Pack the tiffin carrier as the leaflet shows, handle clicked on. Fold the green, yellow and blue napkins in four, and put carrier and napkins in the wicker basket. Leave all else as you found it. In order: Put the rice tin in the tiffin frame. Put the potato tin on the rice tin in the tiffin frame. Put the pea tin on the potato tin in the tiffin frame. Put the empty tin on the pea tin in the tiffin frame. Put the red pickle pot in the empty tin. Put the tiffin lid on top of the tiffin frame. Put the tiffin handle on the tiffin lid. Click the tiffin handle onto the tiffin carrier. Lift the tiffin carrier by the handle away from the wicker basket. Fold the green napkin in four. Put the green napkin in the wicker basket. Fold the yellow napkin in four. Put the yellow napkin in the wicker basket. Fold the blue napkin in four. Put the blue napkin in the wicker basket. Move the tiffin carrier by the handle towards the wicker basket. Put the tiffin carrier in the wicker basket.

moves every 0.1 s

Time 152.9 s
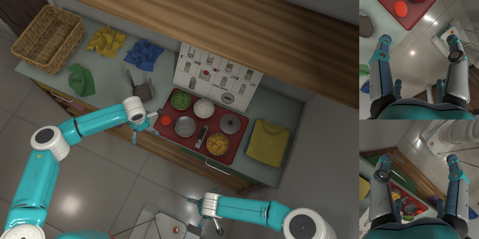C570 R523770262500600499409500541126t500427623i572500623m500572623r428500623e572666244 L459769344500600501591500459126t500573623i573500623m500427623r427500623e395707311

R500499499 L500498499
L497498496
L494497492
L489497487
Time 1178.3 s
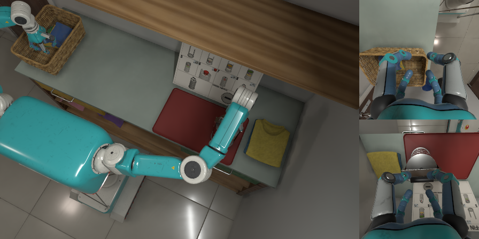C570 R553757347500600500467500594046t500470623i530500623m500530623r470500623e512729293 L346760443499600500535500406046t500530623i529500623m500471623r470500623e277716424

R502503506500499500500 L500498499
R502504505500499500500
R502506503500499500500
R501507502
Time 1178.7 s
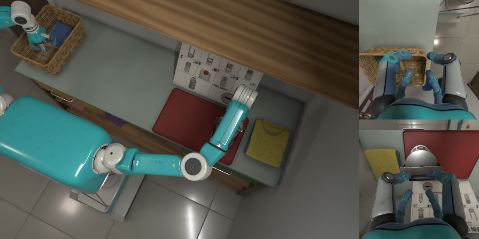C570 R554759349500600500466500594046t500470623i530500623m500530623r470500623e513729295 L346760442499600500535500406046t500530623i529500623m500471623r470500623e277716424

R499508500
R499509499
R500507499
R500505499
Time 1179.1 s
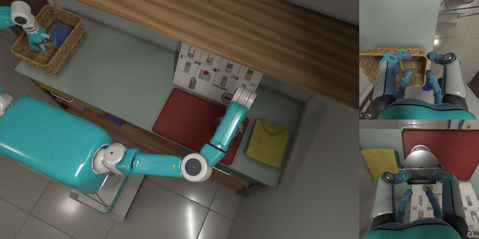C570 R554763350500600500466500594046t500470623i530500623m500530623r470500623e513730294 L346760442499600500535500406046t500530623i529500623m500471623r470500623e277716424

R500504499
R500502499
hold
hold
R499500500
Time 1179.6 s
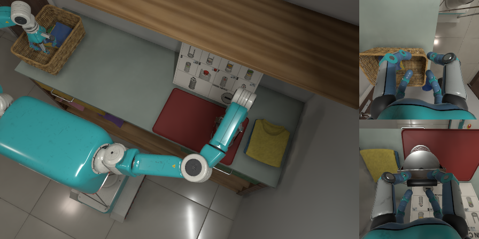C570 R554765350500600500466500594046t500470623i530500623m500530623r470500623e513730293 L346760442499600500535500406046t500530623i529500623m500471623r470500623e277716424

R498502500
R498503500
R498504500
R498505501500499500500
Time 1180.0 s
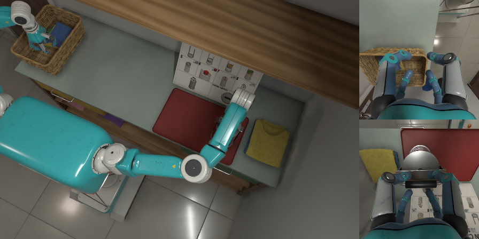C570 R554767350500600500466500594046t500470623i530500623m500530623r470500623e513730293 L346760442499600500535500406046t500530623i529500623m500471623r470500623e277716424

R498506500
R499507500
R500507499
R500507499
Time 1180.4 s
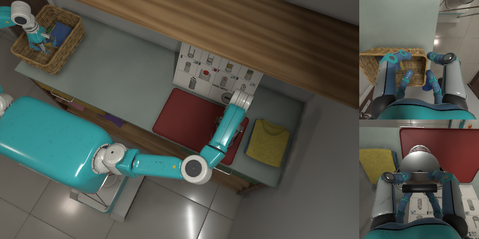C570 R553770350500600500465500594046t500470623i530500623m500530623r470500623e513731292 L346760442499600500535500406046t500530623i529500623m500471623r470500623e277716424

R499506499
R499505500
R500504500
R500503499
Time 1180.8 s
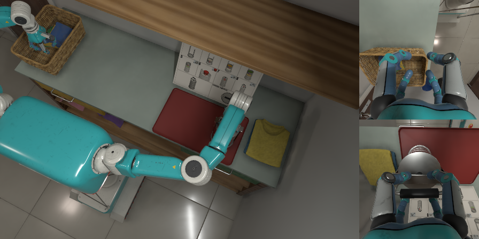C570 R553773350500600500465500594046t500470623i530500623m500530623r470500623e513731291 L346760442499600500535500406046t500530623i529500623m500471623r470500623e277716424

R500502499
hold
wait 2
Rt500504500i494500500m500495500r505500500
hold
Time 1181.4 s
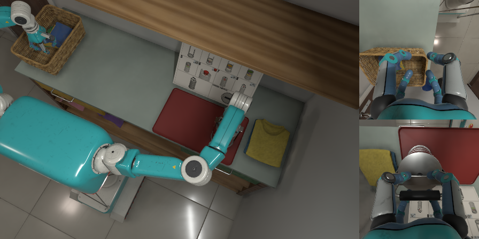C570 R553774350500600500465500594045t500470623i529500623m500529623r470500623e513731291 L346760442499600500535500406046t500530623i529500623m500471623r470500623e277716424

Rt500504500m500495500
Rt500504500i494500500m500495500r505500500
Rt500504500i494500500m500495500r505500500
Rt500504500i494500500m500495500r505500500
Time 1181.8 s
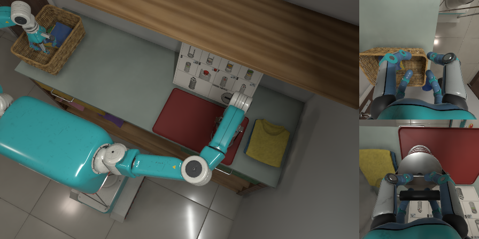C570 R553774350500600500465500594034t500476623i522500624m500523623r476500623e513731291 L346760442499600500535500406046t500530623i529500623m500471623r470500623e277716424

Rt500504500i494500499m500494500r505500500
Rt500504500i494500499m500494500r505500500
Rt500504500i494500500m500494500r505500500
Rt500504500i495500500m500494500r505500500
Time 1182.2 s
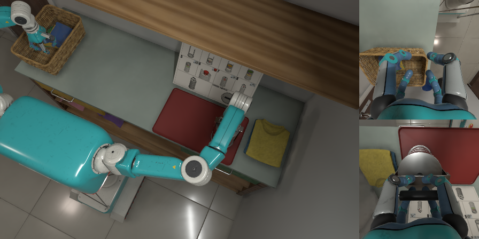C570 R553774350500600500465500594023t500481623i516500623m500517624r482500623e513731291 L346760442499600500535500406046t500530623i529500623m500471623r470500623e277716424

Rt500504500i495500500m500494500r505500500
Rt500504501i495500500m500494500r505500500
Rt500504500i495500500m500494499r505500500
Rt500505500i495500500m500494499r505500500
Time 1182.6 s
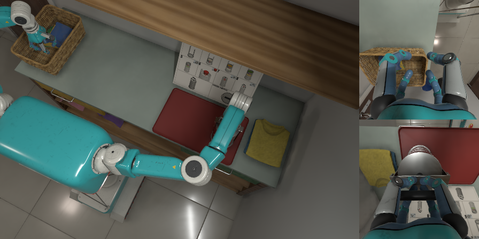C570 R553774350500600500465500594012t500485623i511500623m500511624r487500623e513731291 L346760442499600500535500406046t500530623i529500623m500471623r470500623e277716424

Rt500506500i494500500m500494500r506500500
Rt500505500i494500500m500495500r506500500
Rt500505500m500494500r506500500
Rt500506500i495500499m500495499r506500499
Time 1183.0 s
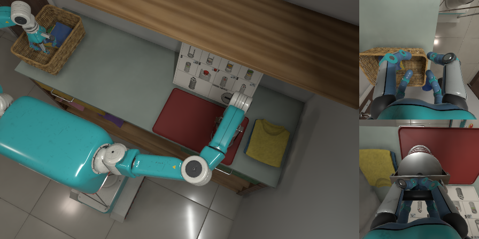C570 R553774350500600500465500594003t500491624i507500625m500508625r492500624e513731291 L346760442499600500535500406046t500530623i529500623m500471623r470500623e277716424

hold
Rt500503498i493500496m500493496r507500497
Rt500506497i490500495m500490495r510500495
hold
Rt500506497r510500495
hold
R499496499
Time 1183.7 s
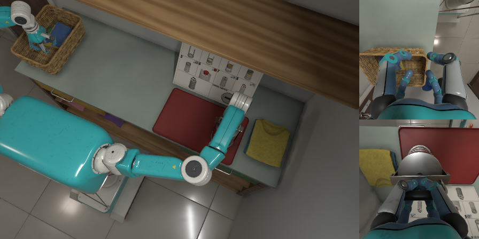C570 R553774350500600500465500594000t500493624i507500625m500507625r493500625e513731291 L346760442499600500535500406046t500530623i529500623m500471623r470500623e277716424

R499494499i491500495
R500492499t500511493i482500489m500482489r518500489
R500490500t500522484i461500475m500462475r533500473
R500489500501500500500t500525481i458500470m500458470r536500468
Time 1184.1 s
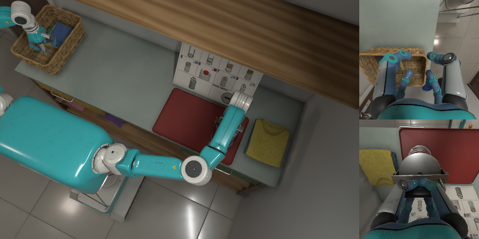C570 R553771350500600500465500594000t500494623i506500625m500506625r494500624e513731291 L346760442499600500535500406046t500530623i529500623m500471623r470500623e277716424

R500488500t500527478i454500463m500455463r538500463
R499486500t500529475i451500451m500451451r540500458
R498483500t500531471i448500442m500448441r541500452
R498483499t500533468i447500434m500447434r543500446
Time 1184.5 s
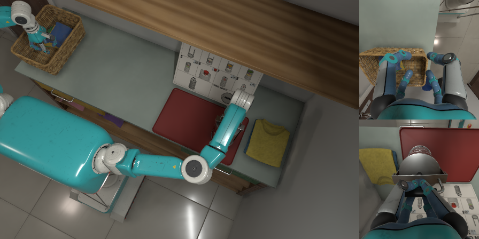C570 R553768350500600500465500594000t500495623i505500627m500506627r496500623e513730292 L346760442499600500535500406046t500530623i529500623m500471623r470500623e277716424

R499481499
R499481499m500447433
R498484499
R498487499t500532469
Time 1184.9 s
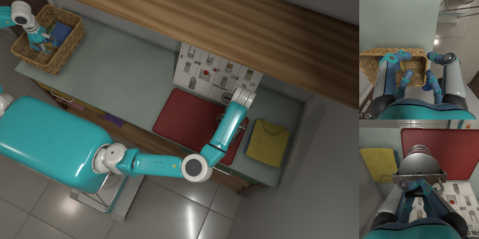C570 R553763350500600500465500594000t500495622i505500627m500506627r496500623e513730293 L346760443499600500535500406046t500530623i529500623m500471623r470500623e277716424

R499489499i447500433r543500447
R499490499
R498492499m500447432
R498493499t500532470
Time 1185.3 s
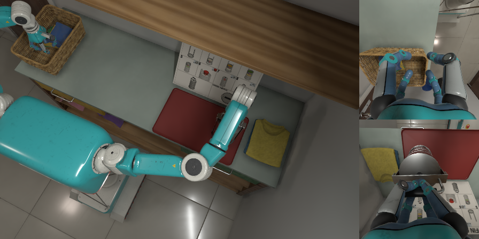C570 R554761350500600501465499594000t500495622i505500627m500506627r496500623e513729294 L346760443499600500535500406046t500530623i529500623m500471623r470500623e277716424

Rr542500448
hold
Ri447500432
Rm500447431
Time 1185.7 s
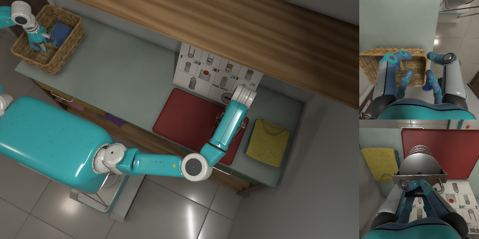C570 R553761350500600500465499594000t500495622i505500627m500506627r496500623e513729294 L346760443499600500535500406046t500530623i529500623m500471623r470500623e277716424

Rr542500449
R498495499
Rt500531471
Ri447500431
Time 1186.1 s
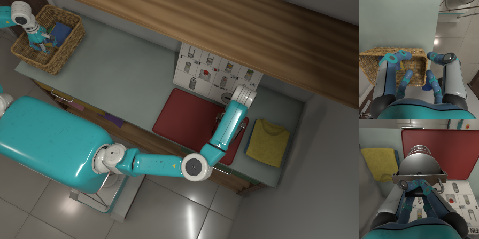C570 R553761350500600500465500594000t500495622i505500627m500506627r496500623e513729294 L346760443499600500535500406046t500530623i529500623m500471623r470500623e277716424

Rm500447430
hold
Rr542501450
hold
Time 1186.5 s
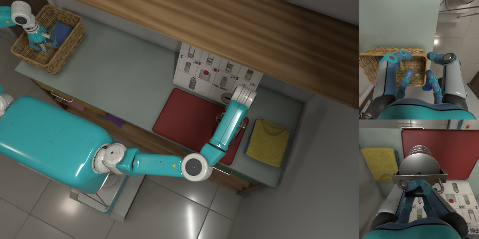C570 R553761350500600500465499594000t500495622i505500627m500506627r496500623e513729294 L347760443499600500535500406046t500530623i529500623m500471623r470500623e277716424

R498494499
Ri447500430m500447429
Rt500531472r542501451
Rr542501451
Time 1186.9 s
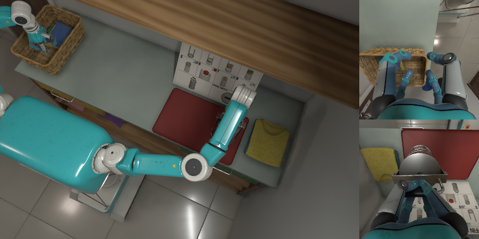C570 R553761350500600500465500594000t500495622i505500627m500505627r496500623e513729294 L346760443499600500535500406046t500530623i529500623m500471623r470500623e277716424

Rr542501451
Rr542501451
Rm500447428r542501451
Ri447500429
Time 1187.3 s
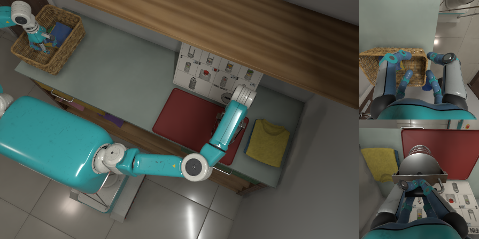C570 R553761350500600500465500594000t500495622i505500627m500505627r496500623e513729294 L346760443499600500535500406046t500530623i529500623m500471623r470500623e277716424

Rr542501452
Rt500530473r542501452
Rr542501452
Rm500447427r542501452
Ri447500428r542501452
Rr542501453
Rr542501453
Rr542501453
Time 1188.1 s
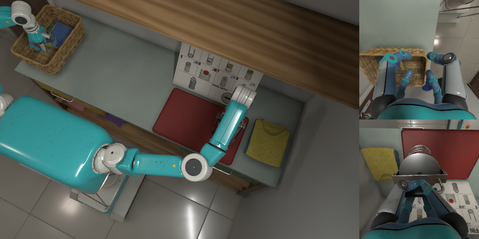C570 R553761350500600500465500594000t500495622i505500627m500505627r496500623e513729294 L346760443499600500535500406046t500530623i529500623m500471623r470500623e277716424

Rt500530474r542501454
R497494499m500447426r541501454
R493494500r541501454
R488493502500501500500i447500427r541501454
R482493504r541501454
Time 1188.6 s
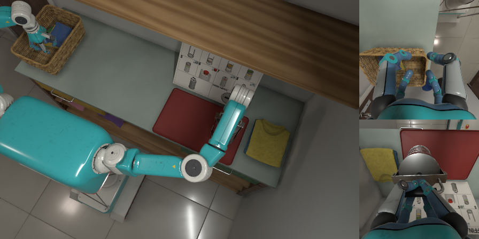C570 R551760351500600500465500594000t500495622i505500627m500505627r496500623e513729293 L347760442499600500535500406046t500530623i529500623m500471623r470500623e277716424

R478492505m500447425r541501454
R475492507r541501454
R474493508r541501455
R473494509t501529475r541501455
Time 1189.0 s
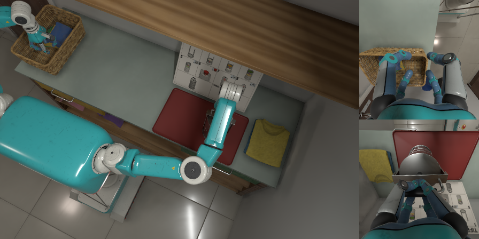C570 R541760354500600500466500594000t500495622i505500627m500505627r496500623e512729292 L346760443499600500535500406046t500530623i529500623m500471623r470500623e277716424

R474494509i447500426r541501455
R474494509r541501455
R474494509m500447424r541501455
R474494510t501529475r541501455
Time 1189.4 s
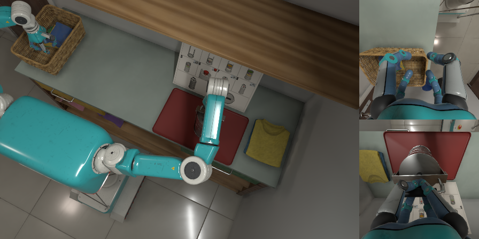C570 R530759359500600500466500594000t500495623i505500627m500505627r496500624e512728292 L346760443499600500535500406046t500530623i529500623m500471623r470500623e277716425

R474494510r541501456
R474495510r541501456e500497506
R474495510i447500425r541502456e500497506
R474494509t501529476m500448423r541502456e500497507
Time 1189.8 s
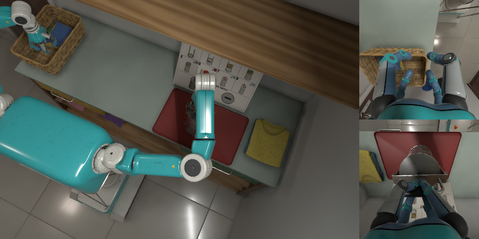C570 R520759364500600500466500594000t500495622i505500627m500505627r496500624e512728295 L346760443499600500535500406046t500530623i529500623m500471623r470500623e277716425

R474494509t501529476r541502456
R474495510t501529476r541502457
R474495510t501529476r541502457
R474494510t501529476i447500424r541502457
